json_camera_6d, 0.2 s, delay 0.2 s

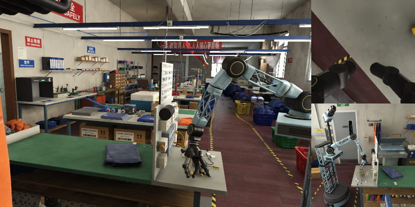R 223 444 1390, -13 97 -19, 78 22 59, 22, tips 0 -24 176, 30 127 155, 0 22 178, -30 124 157. Base. Camera 702, 3 -99 -15
{"arm": {"position": [0.223, 0.444, 1.390], "rotation": [-0.617, 0.075, 0.783, 0.776, 0.219, 0.591], "gripper": 0.022, "thumb": [0.000, -0.024, 0.176], "index": [0.030, 0.127, 0.155], "middle": [0.000, 0.022, 0.178], "ring": [-0.030, 0.124, 0.157]}, "base": [0.000, 0.000, 0.000]}

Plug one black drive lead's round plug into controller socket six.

{"arm": {"position": [0.207, 0.427, 1.384], "rotation": [-0.622, 0.077, 0.779, 0.772, 0.229, 0.593], "gripper": 0.022, "thumb": [0.000, -0.023, 0.176], "index": [0.030, 0.127, 0.154], "middle": [0.000, 0.021, 0.178], "ring": [-0.030, 0.124, 0.157]}, "base": [0.000, 0.000, 0.000]}
